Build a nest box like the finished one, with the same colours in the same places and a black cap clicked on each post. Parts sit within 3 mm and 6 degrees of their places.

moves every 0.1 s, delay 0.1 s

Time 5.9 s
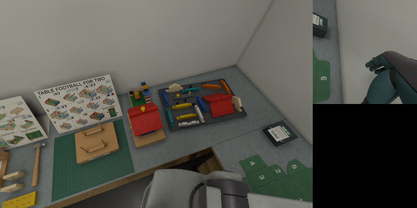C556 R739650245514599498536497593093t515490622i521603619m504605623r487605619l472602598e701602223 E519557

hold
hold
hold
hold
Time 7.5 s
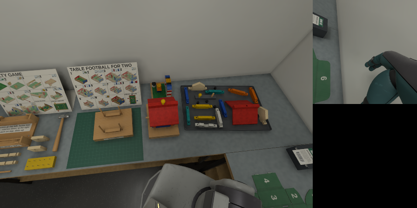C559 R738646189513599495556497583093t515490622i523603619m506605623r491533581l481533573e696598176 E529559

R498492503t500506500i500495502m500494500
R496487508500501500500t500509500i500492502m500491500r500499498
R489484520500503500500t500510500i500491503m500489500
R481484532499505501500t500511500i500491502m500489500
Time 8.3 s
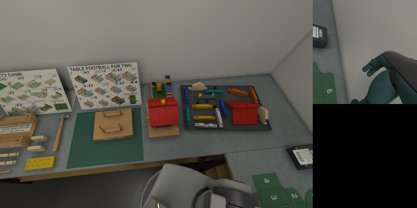C559 R725638210510599490565501576060t515510622i523587623m506584623r491532578l482532570e683591195 E529559

R472503549494506503500t500505500i500490500m500489500
R472504549493506503500t500505500i500492500m500489500
R473505549493506503500t500506500i500493500m500495500
R473506549494505502500t500507500i500493500m500495500
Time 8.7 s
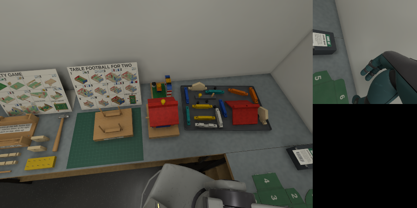C559 R713640230504598480572511569041t515517622i523575623m507571623r491532578l482532570e670591219 E529559

R473507549494505502500t500507500i500492500m500497500
R473507548493505502500t500508500
R473508548494505502500t500504500
R473509549495506502500t500501500m500499500
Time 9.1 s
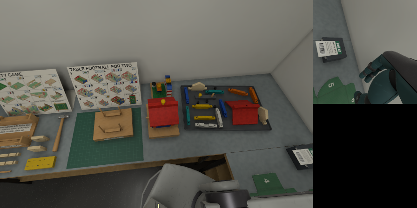C559 R700643251500595469577520561027t515525622i523567623m506567623r491532578l482532570e659592241 E529559

R473509548495506501500t500502500
R473509548496505500500
R473509548497505500500
R473510548498505500500
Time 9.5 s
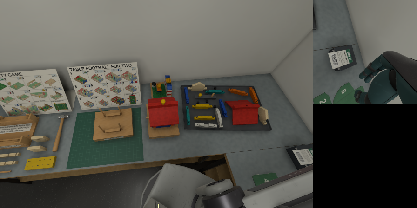C559 R688646272496593463581524553024t516527622i523566623m506566623r491532578l482532570e647595262 E529559

R473510547499505499500
R473510547499505499500
R473511547501505498500
R473511547502505497500
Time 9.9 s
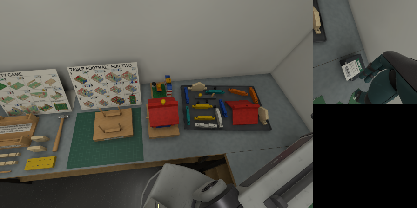C559 R675651292495592461586524545024t516528622i523566623m506566623r491532578l482532570e636599281 E529559

R473511546503505497500
R473511546504505497500
R473512545506505497500
R472512545507505496500
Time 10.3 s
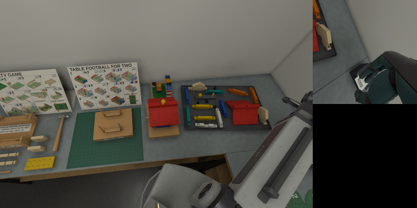C559 R663656312497594465590517539024t516528622i523566623m506566623r491532578l482532570e624604297 E529559

R472512545507505496500
R473513545507505496500
R473514544508506496500
R472515544509506496500
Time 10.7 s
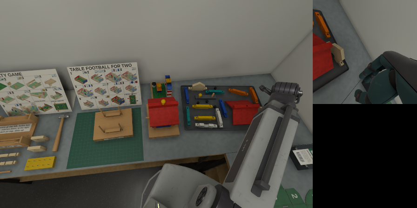C559 R650661332502597475594507533024t516528622i523566623m506566623r491532578l482532570e612609310 E529559

R473515544509506495500
R473516543509506495500
R473517542509506496500
R473518542509506497500
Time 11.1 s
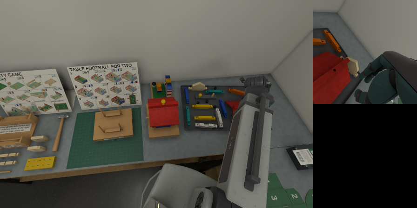C559 R638668352508599488597495524024t516528622i523566623m506566623r491532578l482532570e599617324 E529559

R473521542508506497500
R474524540507506497500
R476529537506507498500
R479532532505506498500
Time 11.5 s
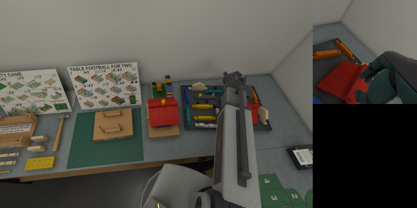C559 R626678370512599498598488514024t516528622i523566623m506566623r491532578l482532570e587626338 E529559

R485531523503504499500
R492528513501503500500
R497521506
R500512502
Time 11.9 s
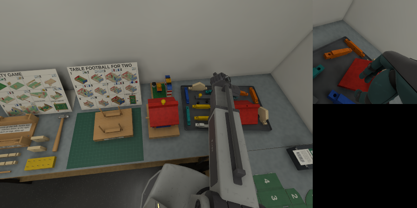C559 R620691379514599500599486507024t516528622i523566623m506566623r491532578l482532570e580639349 E529559

R501505500
hold
hold
hold
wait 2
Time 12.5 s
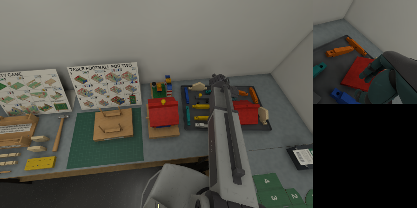C559 R620694379514599501599486507024t516528622i523566623m506566623r491532578l482532570e580642350 E529559

R502500499
hold
R502501499
hold
hold
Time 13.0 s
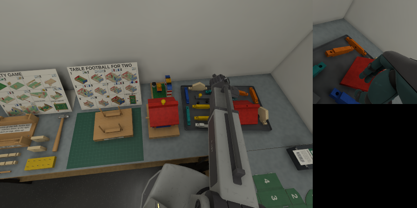C559 R620694379514599501599486507024t516528622i523566623m506566623r491532578l482532570e580642349 E529559

R500505499
R499513498500501500500
R498524496
R497532496
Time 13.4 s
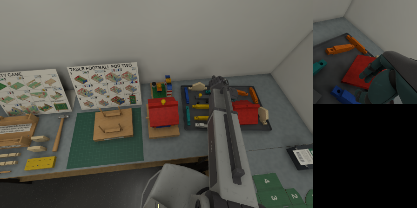C559 R619698378514599501599486506024t516528622i523566623m506566623r491532578l482532570e580644349 E529559

R498530497
R500525499t499503500i500496500m500498500
R501519500t499506500i500493499m500495500
R501512500m500495500
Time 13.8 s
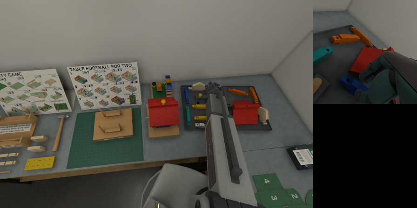C559 R619710377514599500599486506021t515529622i523564623m506565623r491532578l482532570e579655349 E529559

R501506500i500499500m500497500
R502502500t501508496i500497499m500497498r500499498l500500499
Rt502516493i499493498m499494496r500499496l501499497
Rt503520492i499490497m499492496l502499496
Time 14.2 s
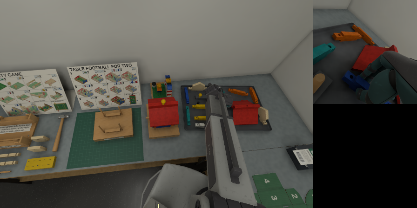C559 R619713377514599500599486506015t515532622i524562623m507562623r491531578l482532570e579658349 E529559

Ri498489497m499491496r500499496l502500496
Rr500499496l502500496
R501498500r500499496l501499496
R501497500t502519492m500492497r500499496l501499496
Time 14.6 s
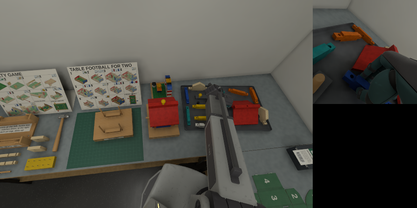C559 R619713377514599500599486506013t515533622i523561622m506561622r492530573l483531564e580658349 E529559

R501495500r500499496l501499496
R501493500r500499496
R501495500r500499496l500500498
Rr500499496
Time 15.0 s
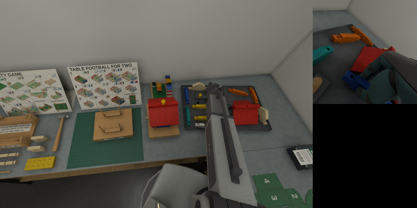C559 R619710377514599500599486506013t514534621i523561623m506562622r492529569l484530560e580656349 E529559

hold
Rr500500496l500501499
hold
R500497500500498500500
R499492501500496500500
R495485501500492500500t503518493r500501497l501500500
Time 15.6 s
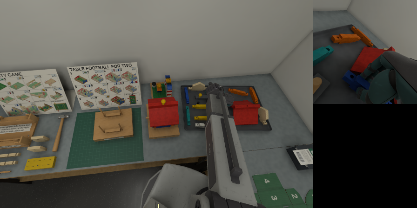C559 R619710377514599501599486507013t514534621i523561623m506562622r492528565l483531557e579655348 E529559

R490478502500487500500
R483474503499484500500
R477473503498483500500
R473474503497482500500
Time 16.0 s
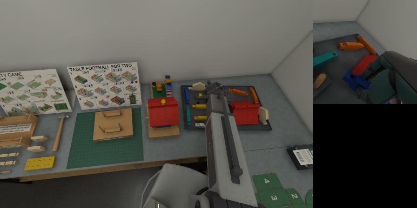C559 R614701378514599502596486525013t515533621i523561623m506562622r492529564l483531556e576647343 E529559

R470476502496482501500
R468477502496482501500
R467479501496482501500
R465480501495483501500
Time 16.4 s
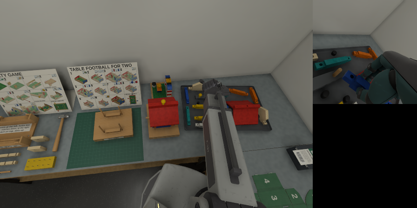C559 R600690379514599500585488551013t515533621i523561623m506562622r492529564l483531556e568637337 E529559

R464481500495483501500
R463483499494483501500
R463484498494483502500
R462485498494482503500
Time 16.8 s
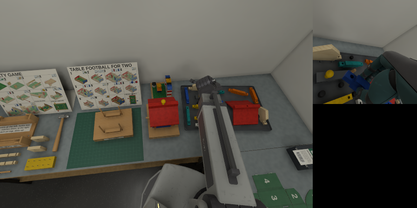C559 R584681378514599496569493572013t515533621i523561623m506562622r492529564l483531556e559629333 E529559

R461486497494483503500
R460488496494483503500
R460488496494483503500
R460489495494483504500
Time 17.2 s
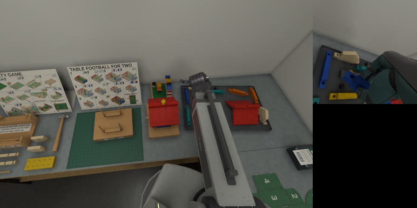C559 R566675377513599490547502588013t515533621i523561623m506562622r492529564l483531556e550621331 E529559

R459490494494483505500
R458491493494483505500
R458491493495483505500
R457492492495483506500
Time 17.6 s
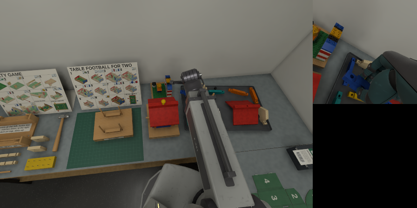C559 R547670374511598485523512597013t515533621i523561623m506562622r492529564l483531556e542616329 E529559

R457493491496483506500
R457493491497483506500
R457494490497483507500
R457495489498483507500
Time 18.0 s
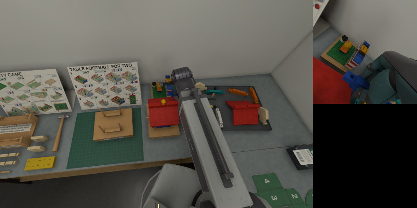C559 R525671374508598482496518598013t515533621i523561623m506562622r492529564l483531556e531616332 E529559

R457495488499483507500
R457496487500483507500
R457497487501483507500
R458497487501483507500
